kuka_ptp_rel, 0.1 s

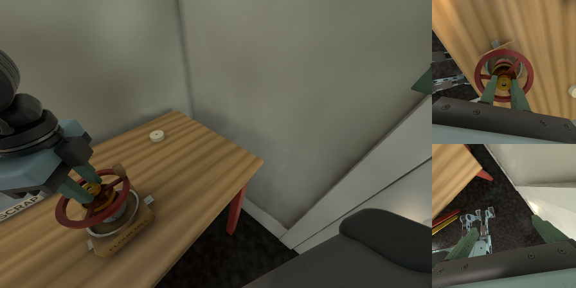R joints 56 131 11 111 -40 105 -156, 299 -399 344, 0 0 -100, 0 -100 0, 110. L joints 160 36 -110 114 -63 82 149, 446 147 158, 0 0 -100, 98 -19 0, 28. Torso joints 302. Base. Camera 224 -30 408, 69 -26 -68, -35 -93 0

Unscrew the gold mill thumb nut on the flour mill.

R: PTP_REL {A1 -0.08, A2 0.01, A3 0.02, A4 -0.03, A5 -0.01, A6 -0.03, A7 -0.01}
L: PTP_REL {A1 -1.82, A2 0.24, A3 2.08, A4 -0.34, A5 -0.87, A6 1.60, A7 -11.81}
L: GRIP(40.3)
